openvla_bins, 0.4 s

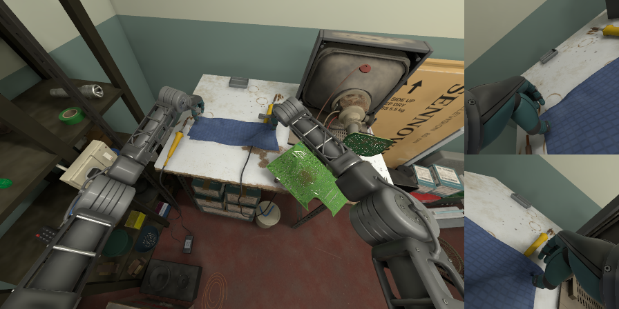R 187 -139 747, 3 46 89, 16 -88 45, 37, tips 15 21 124, 21 73 125, 4 72 125, -12 73 122. L -154 -187 779, 3 45 89, -24 87 -43, 36, tips 15 -21 124, 21 -72 125, 4 -73 125, -13 -73 121. Base. Head 8 55. Camera 1320, 0 -57 -82

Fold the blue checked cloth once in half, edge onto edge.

125 126 107 113 126 130 98 128 128 128 128 128 128 128 128 128 128 128 128 119 133 104 138 153 155 97 128 128 128 128 128 128 128 128 128 128 128 128 128 128 128 128 128
